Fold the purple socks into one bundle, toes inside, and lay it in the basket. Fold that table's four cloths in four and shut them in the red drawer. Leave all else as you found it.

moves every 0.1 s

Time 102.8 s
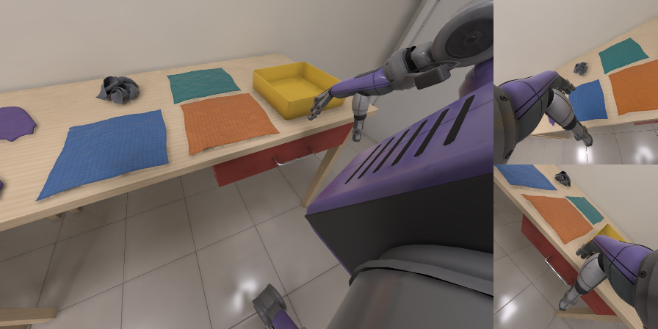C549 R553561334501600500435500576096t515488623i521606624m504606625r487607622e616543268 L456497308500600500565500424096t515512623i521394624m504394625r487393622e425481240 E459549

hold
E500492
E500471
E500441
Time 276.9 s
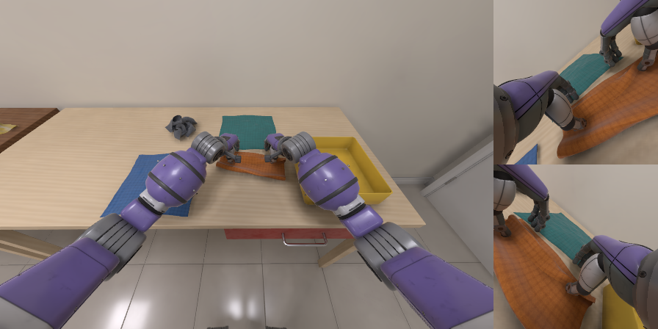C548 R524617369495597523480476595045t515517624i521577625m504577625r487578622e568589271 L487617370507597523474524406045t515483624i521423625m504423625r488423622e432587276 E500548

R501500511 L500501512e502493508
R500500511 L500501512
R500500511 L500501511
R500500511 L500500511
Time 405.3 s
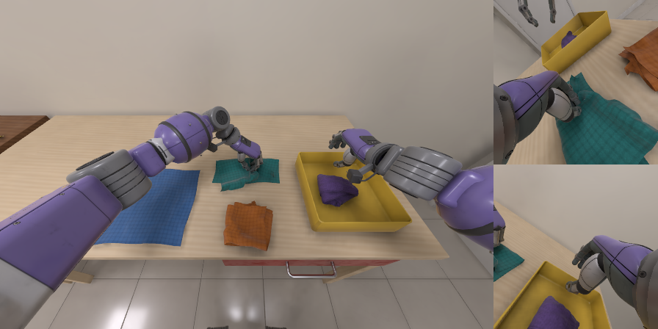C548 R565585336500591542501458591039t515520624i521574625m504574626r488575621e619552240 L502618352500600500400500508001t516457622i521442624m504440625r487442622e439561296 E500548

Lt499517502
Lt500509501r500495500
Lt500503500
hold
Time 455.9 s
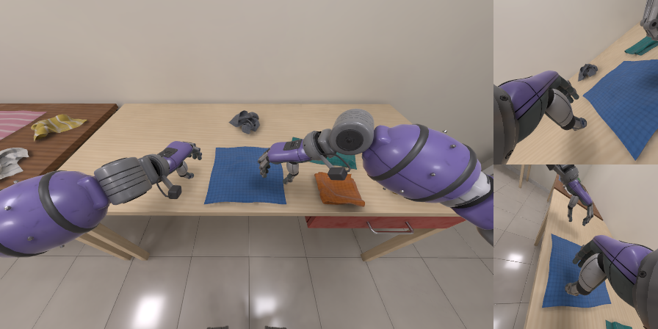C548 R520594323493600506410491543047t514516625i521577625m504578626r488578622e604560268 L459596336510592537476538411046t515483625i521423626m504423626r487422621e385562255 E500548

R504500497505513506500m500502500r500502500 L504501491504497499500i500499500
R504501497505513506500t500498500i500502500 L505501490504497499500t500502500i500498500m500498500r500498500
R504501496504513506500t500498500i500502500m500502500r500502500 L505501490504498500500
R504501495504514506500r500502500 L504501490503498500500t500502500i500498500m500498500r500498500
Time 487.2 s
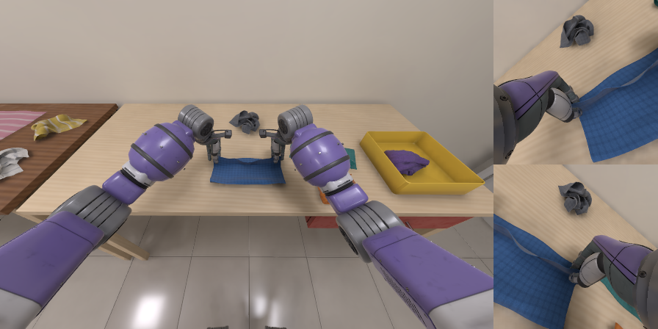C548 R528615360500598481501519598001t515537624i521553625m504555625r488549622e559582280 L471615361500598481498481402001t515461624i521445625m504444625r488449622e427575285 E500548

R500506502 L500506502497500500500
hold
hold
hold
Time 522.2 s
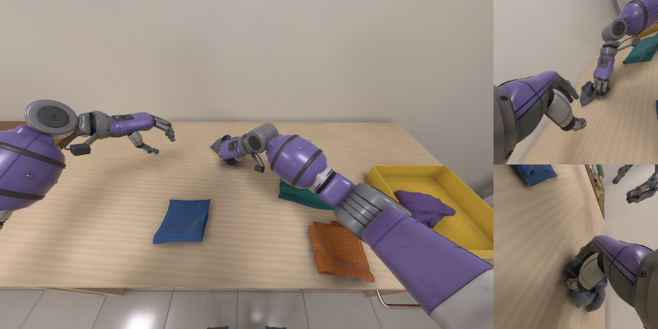C548 R487618362505588547401500511026t515526624i521568625m504568625r488568621e558576286 L435584348526594522429534438045t515483624i521423625m504423625r487422622e389568256 E500548

Rt500506499i500498500m500498500
Rt500501500i500497500r500499500
Rt500503500i500499500r500498500
Rt500498500r500501500
Rt500501500i500499500m500499500r500497500
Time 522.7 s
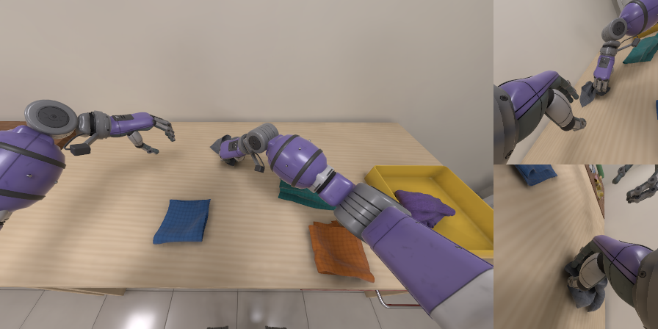C548 R487618362505588547401500511021t515530624i521567625m504566625r488564621e559576286 L435584348526594522429534438045t515483624i521423625m504423625r487422622e389568256 E500548

Rt500505499i500497500m500498500
Rt501509498i500495499m500497499
Rt501508498i500496499r500498500
Ri500497499m500498499r500498500
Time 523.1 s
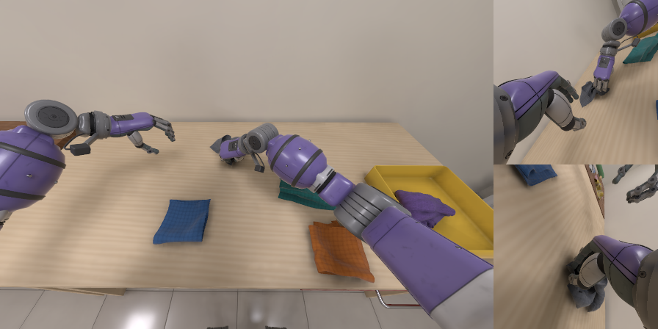C548 R487618362505588547401500511012t516536623i521563624m504563625r488562621e559576286 L435584348526594522429534438045t515483624i521423625m504423625r487422622e389568256 E500548

Rt500503499i500498500
Rm500499500
Ri500499500m500499500r500499500
Rt500501500i500499500m500499500
Ri500499500m500499500r500499500
Rt500501500i500499500m500499500r500499500
Ri500499500m500499500r500499500
Rt500501500i500499500m500499500r500499500
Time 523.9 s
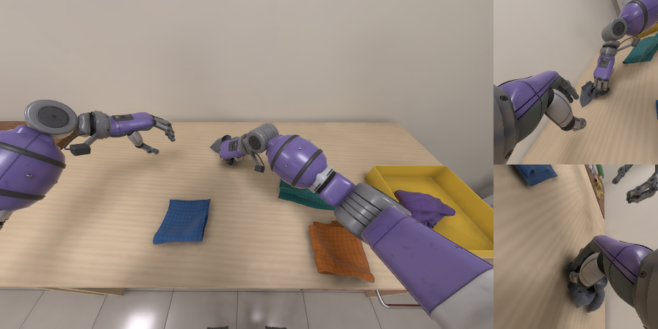C548 R487618362505588547401500511003t516541622i521559624m504560624r488558622e559576286 L435584348526594522429534438045t515483624i521423625m504423625r487422622e389568256 E500548

Ri500499500m500499500r500499500
Rt500501500i500499500m500499500r500499500
Rt500501500i500499500m500499500r500498500
Rt500501500i500499500m500499500
Rt500501500i500499500m500499500
Rt500501500m500499500
R500499500t500502500i500499499m500499500r500499500
R500493500499500501500i500498499m500499500
R500485499498501503500m500499500
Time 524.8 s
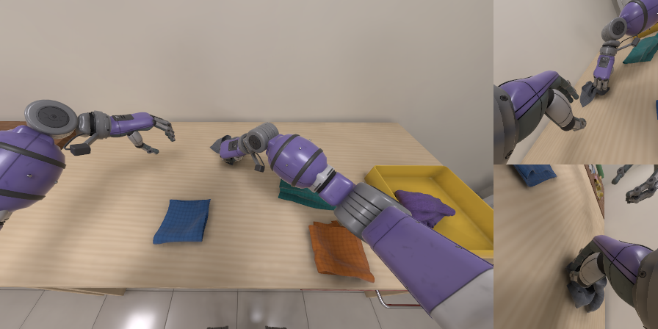C548 R487617362505589546401500511000t516543622i521558624m504558624r488556622e559576286 L435584348526594522429534438045t515483624i521423625m504423625r487422622e389568256 E500548

R501476499498502504500
R502470499498502505500m500499500r500499500
R502466499497502506500t500502499
R501467497497502506500
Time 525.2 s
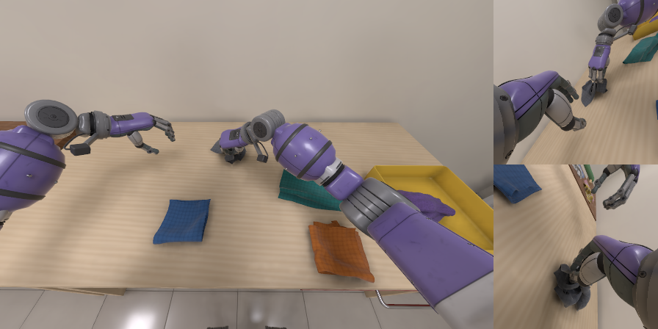C548 R487605362499590543401493514000t516543622i521558624m504558624r488555622e561573287 L435584348526594522429534438045t515483624i521423625m504423625r487422622e389568256 E500548

R501465497497504507500m500499500
R503466497497505508500
R504466496497506509500
R504467495497507510500
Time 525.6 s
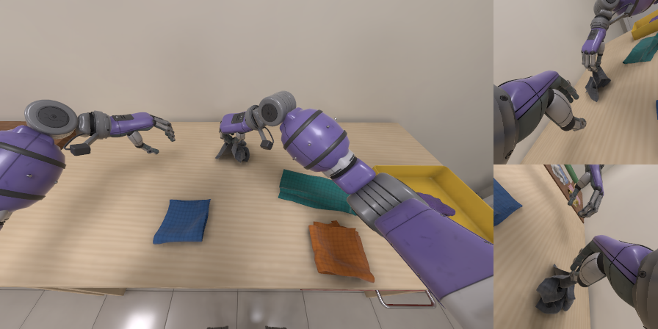C548 R488592360493591540403484520000t516542622i521558624m504557625r488555622e565571288 L435584348526594522429534438045t515483624i521423625m504423625r487422622e389568256 E500548

R504467495497507510500
R504469494497506510500
R504468493497507511500
R505468493497507510500
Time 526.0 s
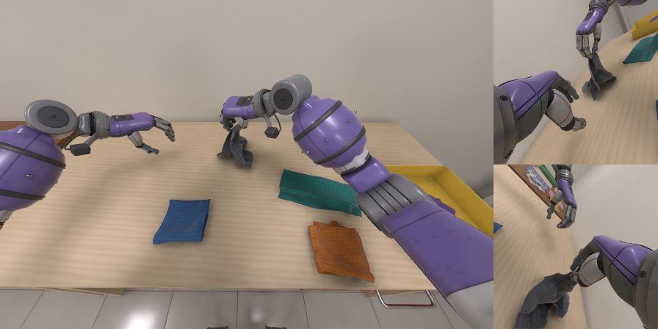C548 R489578358483591538409470530000t516543622i521558624m504557625r488555622e568571287 L435584348526594522429534438045t515483624i521423625m504423625r487422622e389568256 E500548

R506468493497507510500e509495500
R506467492497507510500
R506468492498506510500
R506468492499506510500
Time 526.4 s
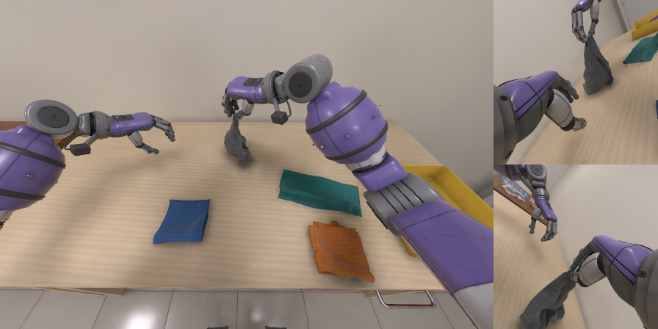C548 R492562354472589537420457542000t516543622i521558624m504557625r488555622e571569287 L435584348526594522429534438045t515483624i521423625m504423625r487422622e389568256 E500548

R506469491500506509500
R506470490501506508500
R506469490502506508500
R506470490502506507500
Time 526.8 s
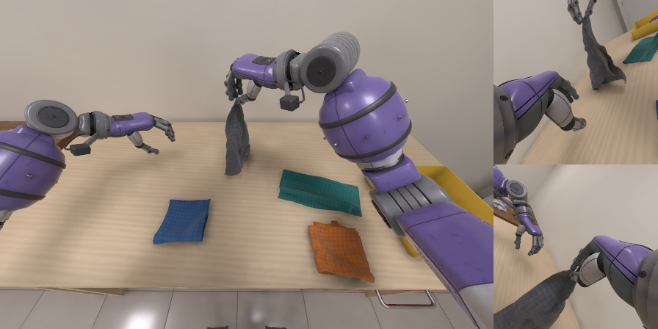C548 R494548350464584541430447548000t516543622i521558624m504557625r488555622e573569286 L435584348526594522429534438045t515483624i521423625m504423625r487422622e389568256 E500548

R507469489502506507500
R507469489503507508500
R508470488503507508500
R508471488502506507500
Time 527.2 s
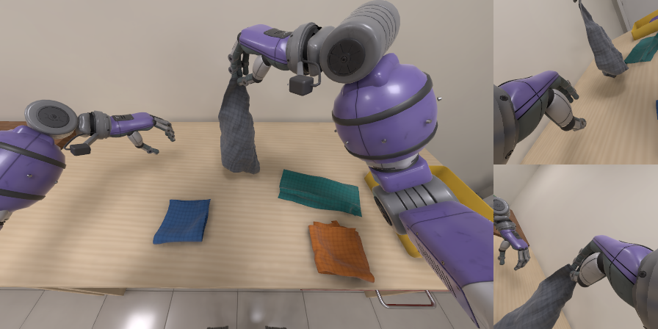C548 R497535345459578548442438552000t516543622i521558624m504557625r488555622e574568287 L435584348526594522429534438045t515483624i521423625m504423625r487422622e389568256 E500548

R508470487502506508500
R507471488502506508500
R506476490502505506500
R505483492501503504500
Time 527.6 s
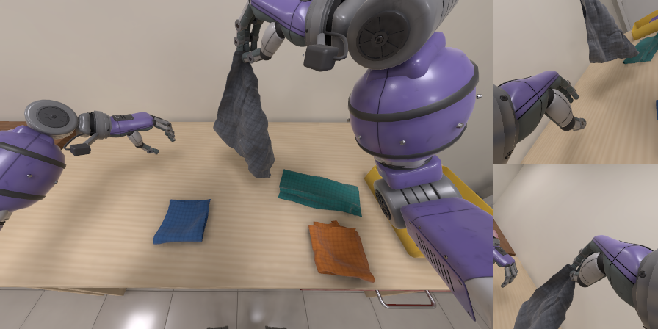C548 R500522340456572554454430555000t516543622i521558624m504557625r488555622e574566288 L435584348526594522429534438045t515483624i521423625m504423625r487422622e389568256 E500548

R503492496
hold
hold
hold
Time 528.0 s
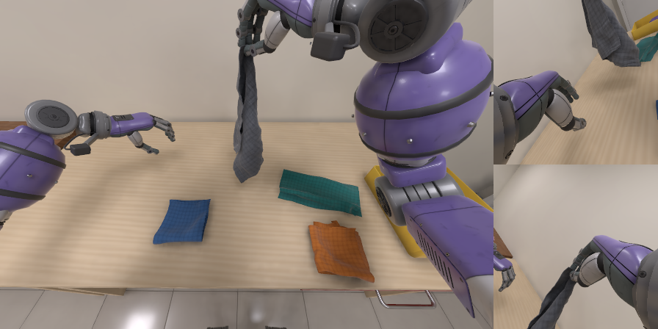C548 R501520339455571554455429555000t516543622i521558624m504557625r488555622e574565288 L435584348526594522429534438045t515483624i521423625m504423625r487422622e389568256 E500548

hold
hold
hold
hold
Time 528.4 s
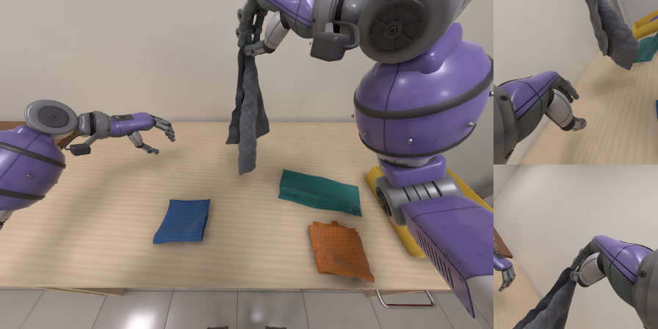C548 R501520339455571554455429555000t516543622i521558624m504557625r488555622e574565288 L435584348526594522429534438045t515483624i521423625m504423625r487422622e389568256 E500548

hold
hold
hold
hold
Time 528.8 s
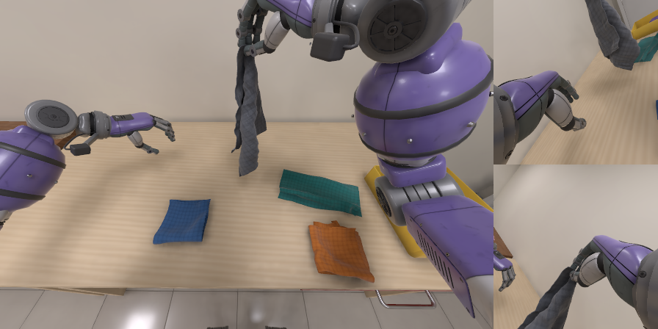C548 R501520339455571554455429555000t516543622i521558624m504557625r488555622e574565288 L435584348526594522429534438045t515483624i521423625m504423625r487422622e389568256 E500548

hold
hold
hold
hold
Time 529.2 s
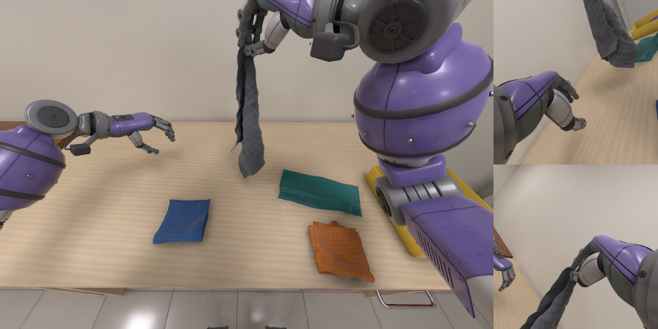C548 R501520339455571554455429555000t516543622i521558624m504557625r488555622e574565288 L435584348526594522429534438045t515483624i521423625m504423625r487422622e389568256 E500548

hold
hold
hold
hold
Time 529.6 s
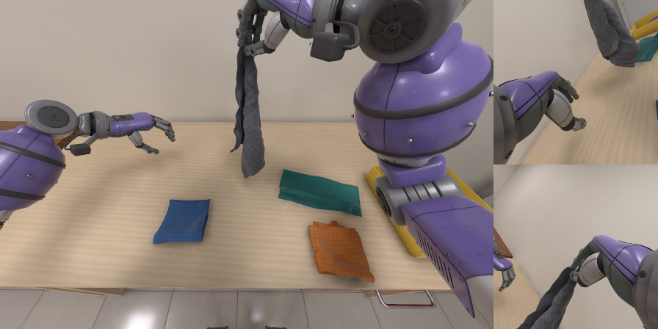C548 R501520339455571554455429555000t516543622i521558624m504557625r488555622e574565288 L435584348526594522429534438045t515483624i521423625m504423625r487422622e389568256 E500548

hold
hold
hold
hold
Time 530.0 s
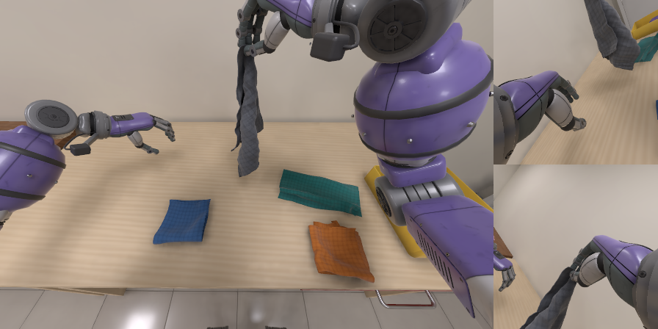C548 R501520339455571554455429555000t516543622i521558624m504557625r488555622e574565288 L435584348526594522429534438045t515483624i521423625m504423625r487422622e389568256 E500548

hold
hold
hold
hold
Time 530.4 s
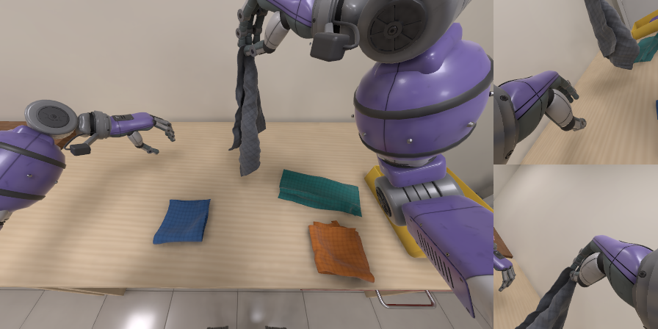C548 R501520339455571554455429555000t516543622i521558624m504557625r488555622e574565288 L435584348526594522429534438045t515483624i521423625m504423625r487422622e389568256 E500548

hold
hold
hold
hold
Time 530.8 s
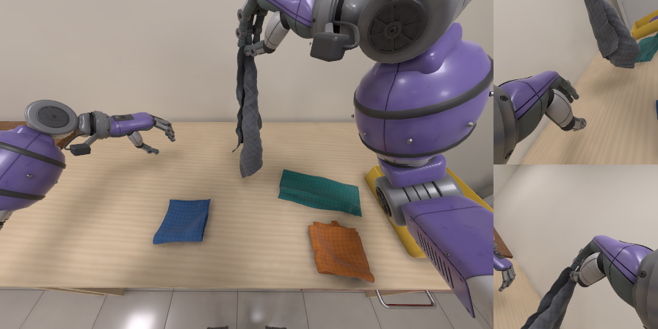C548 R501520339455571554455429555000t516543622i521558624m504557625r488555622e574565288 L435584348526594522429534438045t515483624i521423625m504423625r487422622e389568256 E500548

hold
hold
hold
hold
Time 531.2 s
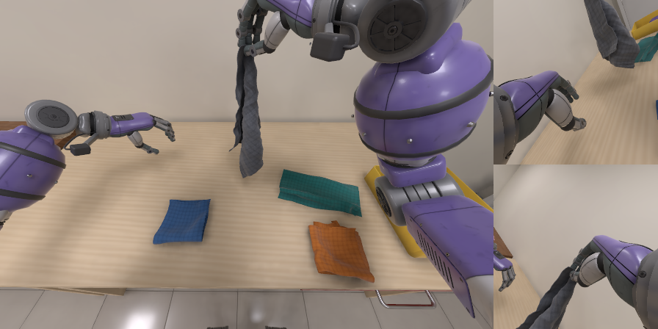C548 R501520339455571554455429555000t516543622i521558624m504557625r488555622e574565288 L435584348526594522429534438045t515483624i521423625m504423625r487422622e389568256 E500548

hold
hold
hold
hold
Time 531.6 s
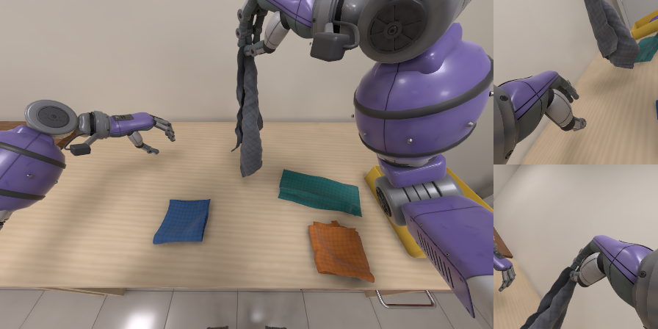C548 R501520339455571554455429555000t516543622i521558624m504557625r488555622e574565288 L435584348526594522429534438045t515483624i521423625m504423625r487422622e389568256 E500548

hold
hold
hold
hold
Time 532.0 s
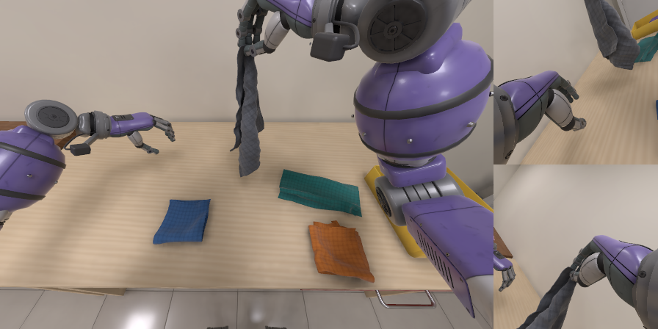C548 R501520339455571554455429555000t516543622i521558624m504557625r488555622e574565288 L435584348526594522429534438045t515483624i521423625m504423625r487422622e389568256 E500548

hold
L502499498499498499500
L503499496498495497500m500501500
L505499494496491494500e494498489
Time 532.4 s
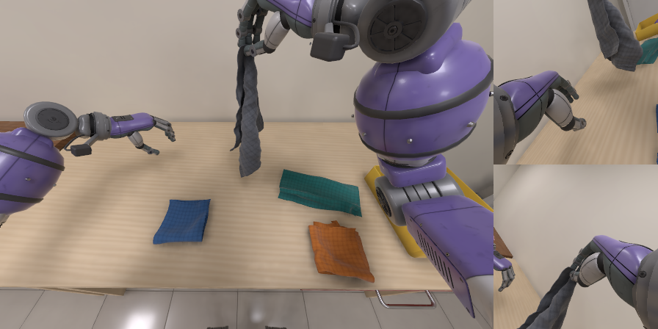C548 R501520339455571554455429555000t516543622i521558624m504557625r488555622e574565288 L436584347528594522434535434045t515483624i521423625m504423625r487422622e388568255 E500548

L507499492495489492500t500499500m500499500r500501500
L508499491495488492500i500501500m500501500
L508499492495487492500i500499500m500500501
L508498492495487492500t501496500i500502500m500502500
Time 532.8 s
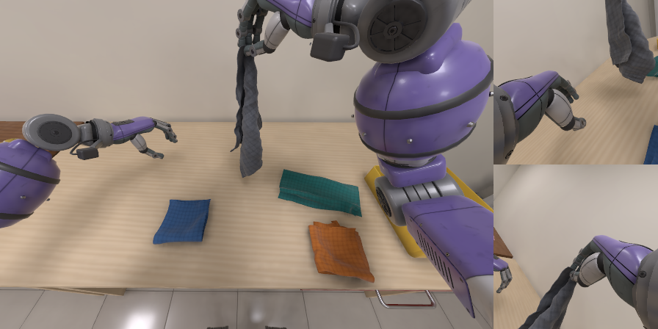C548 R501520339455571554455429555000t516543622i521558624m504557625r488555622e574565288 L439583344534592520449536422044t515482624i521423625m504423625r487423622e386568249 E500548

L509498492495487492500t501500500i500500501m500501500r500501500
L510499492495487492500i500502500
L510499493495488492500t500501500i500501500
L511499493495488491500
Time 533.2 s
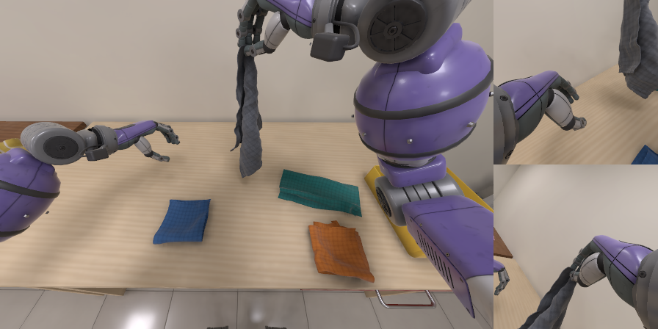C548 R501520339455571554455429555000t516543622i521558624m504557625r488555622e574565288 L443583341541589520469534411043t516482624i521424625m504424625r487424622e385568245 E500548

L511499493495487491500r500501500
L512499493494487492500i500501500m500501500
L512499493494488492500m500501500
L512499493495487492500t500495500i500503500m500501500
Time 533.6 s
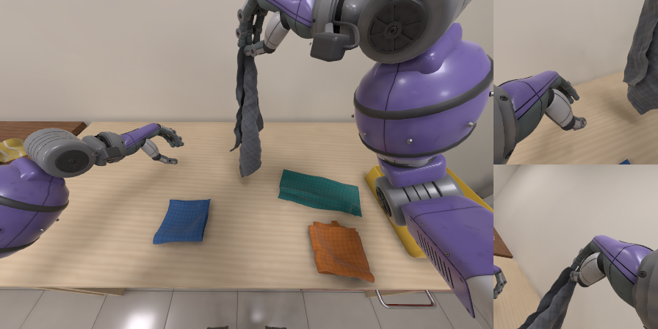C548 R501520339455571554455429555000t516543622i521558624m504557625r488555622e574565288 L449582338548585522491529405042t515482624i521425625m504425625r487425622e387573243 E500548

L512499493495487492500t500499500i500501500m500501500r500501500
L512499493497488491500t500496500i500503500m500502500
L513499493499488490500t500501500i500499500m500501500
L514499493500488490500i500499500
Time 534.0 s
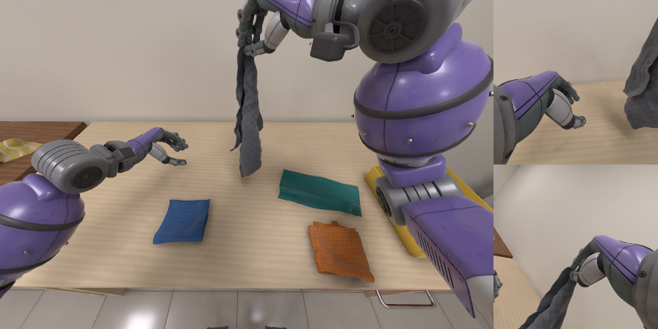C548 R501520339455571554455429555000t516543622i521558624m504557625r488555622e574565288 L455581334555578529515524404037t515479624i521427625m504427625r487425622e393581241 E500548

L516499493501489490500t499501500i500499500r500501500
L517499492502489489500
L518499491502489489500i500501500
L519499492502489489500m500501500
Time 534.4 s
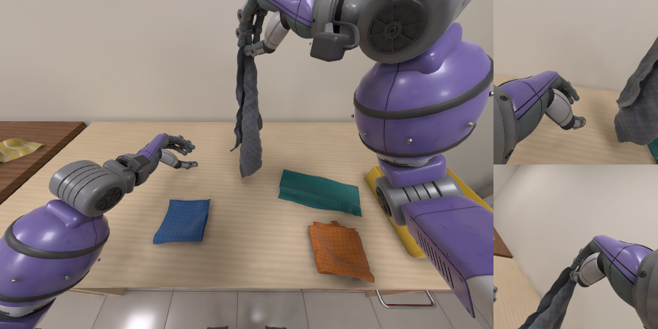C548 R501520339455571554455429555000t516543622i521558624m504557625r488555622e574565288 L463580331561568540535522409038t515480624i521427625m504427625r487426622e404592236 E500548

L520499493501488490500t500499500m500501500r500501500
L520499493501488490500
L521499493502489489500
L520499495502489489500i500501500
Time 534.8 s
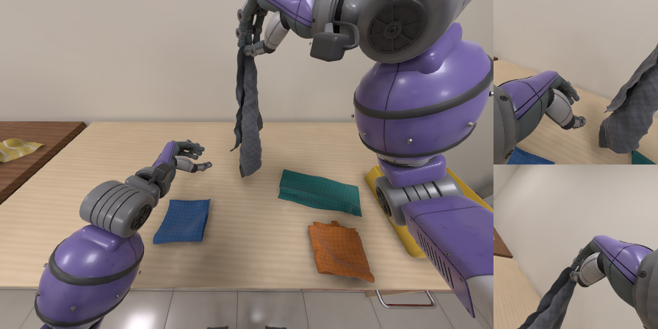C548 R501520339455571554455430555000t516543622i521558624m504557625r488555622e574565288 L470579329563558551551518416037t515479624i521427625m504427625r487427622e421602232 E500548

L519499496501489490500r500501500e542514490
L519500497501488489500t500495500i500503500m500501500e535510492
L518500498502488489500t500499500i500501500e529507493
L517500499502488489500e527505494
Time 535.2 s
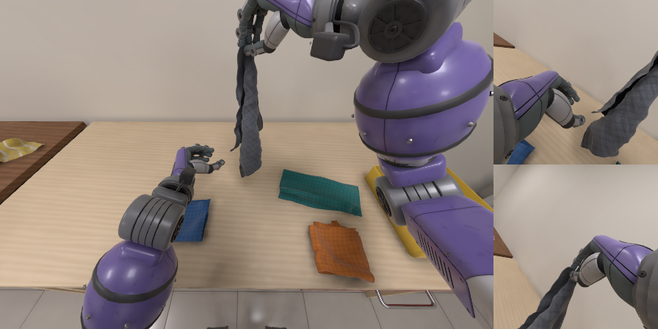C548 R501520339455571554455430555000t516543622i521558624m504557625r488555622e574565288 L478578328562547563567510427033t515476624i521429625m504428625r487428622e437607228 E500548

L515501501502489490500e525503496
L514502505503488491500e522502498
L512503509504488492500e519501500
L509502509505490493500e515500502
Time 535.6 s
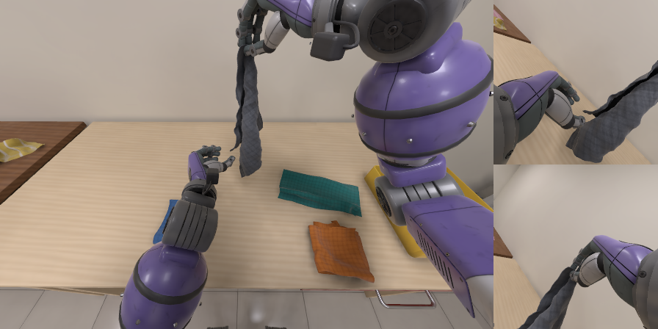C548 R501520339455571554455429555000t516543622i521558624m504557625r488555622e574565288 L484579330555536575580502440034t515478624i521429625m504428625r487428622e447608227 E500548

L506502508504493495500e510500502
hold
hold
hold
hold
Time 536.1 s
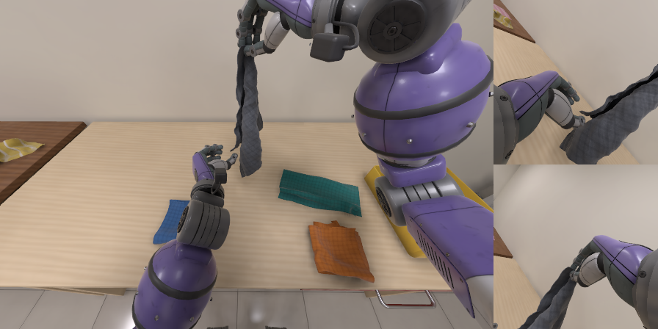C548 R501520339455571554455429555000t516543622i521558624m504557625r488555622e574565288 L485579332552531580584500445034t515478624i521429625m504428625r487428622e449608227 E500548

L503501503e500500505
L506502507499499500500e499500510
L506502509e498500514
L505502510e496499514
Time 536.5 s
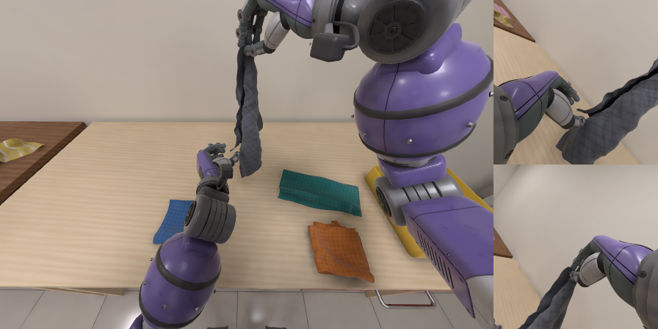C548 R501520339455571554455429555000t516543622i521558624m504557625r488555622e574565288 L487580335551531580584500446034t515478624i521429625m504428625r487428622e449608231 E500548

L503501511e494499514
L502500511r500501500e493498515
L501500510t501495499i500503499m500501499e493499514
L501500508t500499500i500501500m500501500e493499512
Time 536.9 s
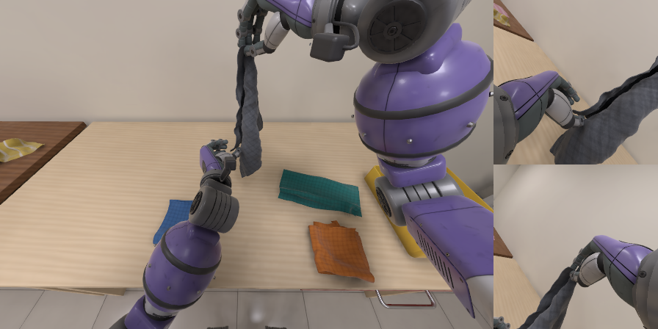C548 R501520339455571554455429555000t516543622i521558624m504557625r488555622e574565288 L488580339551531580584500446031t515476624i521431625m504429625r488429622e447607237 E500548

Lt500497500i500502500e495499506
Lt500494499i500504500m500502500
L500500500t500501500i500499500m500501500
Lt500501500i500500501m500502500r500503500
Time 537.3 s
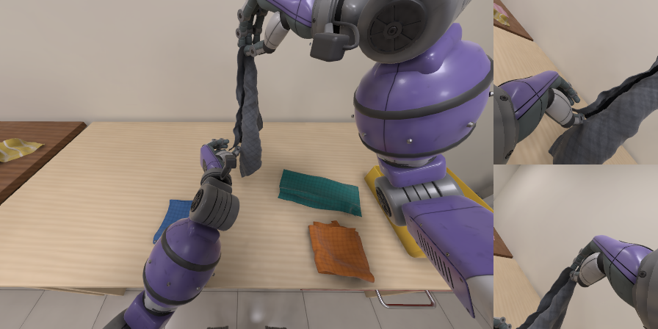C548 R501520339455571554455429555000t516543622i521558624m504557625r488555622e574565288 L488580340551531580584500446028t515474624i521432625m504430625r488429622e445607239 E500548

Lt500499500i500501500m499500500e497500502
L501500500t501493499i500505499m500501500r500504500e493499504
Lt500498500i500503499m500504500r500503500e492499506
L502500499i500502500m500501500r500505500e492499506
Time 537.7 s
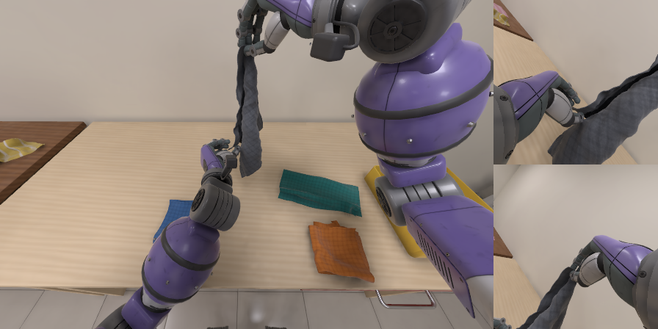C548 R501520339455571554455429555000t516543622i521558624m504557625r488555622e574565288 L489580340551531580584500446022t516470623i521435625m504432625r488433622e443606241 E500548

Li500500501m500501500r500503500e492498505
L502500499t500498500i500503500m500505500r500505500e493498505
Li500505500m500505500r500503500e493498505
L502500499t500497500i500505500m500505500r500504500e493498506
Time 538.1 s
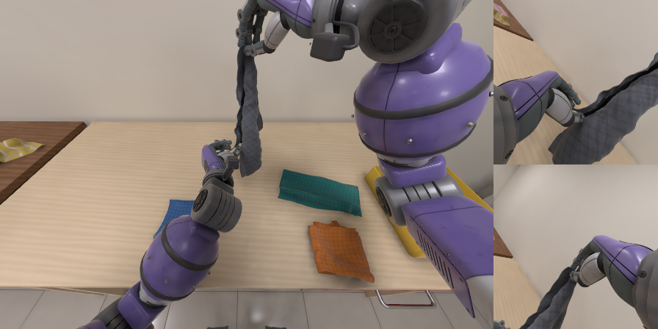C548 R501520339455571554455429555000t516543622i521558624m504557625r488555622e574565288 L489580340551531580584500446018t515470624i521438625m504437625r488439622e440605243 E500548

Lt500497500i500504500m500505500e493498506
L501500499t500497501i500504500m500505500r500504500
Lt500497501m500504500e496499503
L502500499t500496500i500502500
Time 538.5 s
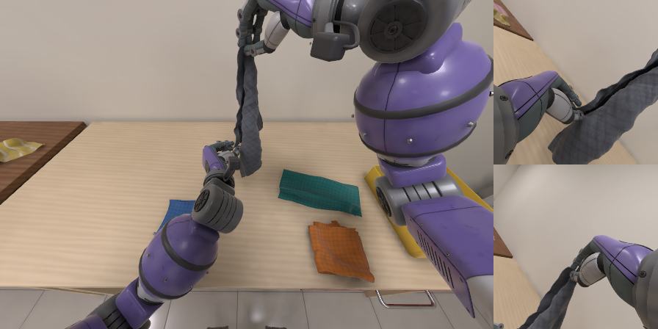C548 R501520339455571554455429555000t516543622i521558624m504557625r488555622e574565288 L490580339551531580584500446009t515467625i521443625m504442625r488443622e439605245 E500548

L501500500t500498500r500503500
Lt500494498i500504499m500502499r500506500
Lt500499500i500501500m500501500r500501500
Lt500495499i500502500m500501500r500503500
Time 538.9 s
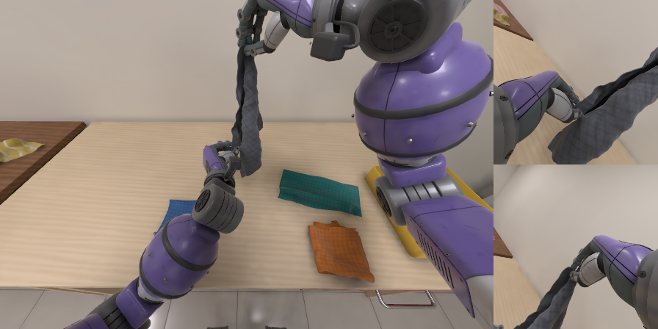C548 R501520339455571554455429555000t516543622i521558624m504557625r488555622e574565288 L490580339551531580584500446002t516462624i521446625m504444625r487447622e438605245 E500548

Lt500493498i500504499m500502500
Lt500492497r500503500
Lt500496499i500503499
Lt500498500i500502499
Lt500500501r500501500
hold
